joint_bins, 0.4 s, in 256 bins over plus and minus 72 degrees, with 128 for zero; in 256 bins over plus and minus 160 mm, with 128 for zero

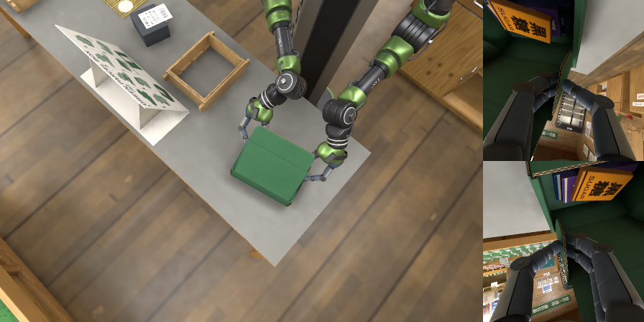R joints -15 -19 105 -50 -79 -27, 459 -253 147, 71 -13 -69, 34 92 18, 0, tips 0 -9 144, 12 6 146, -12 5 145. L joints -36 2 85 -43 -58 -51, 553 -62 151, 54 -49 -69, 52 83 -18, 0, tips 0 5 143, 12 -8 146, -12 -10 145. Torso joints 801. Base. Camera 831 -288 1167, -29 1 -96, -12 99 5

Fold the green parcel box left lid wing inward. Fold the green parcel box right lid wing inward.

131 129 130 133 126 121 0 128 128 128 128 127 127 128 129 129 127 131 129 131 121 124 0 128 128 129 128 128 128 128 128 128 128 128 128 128
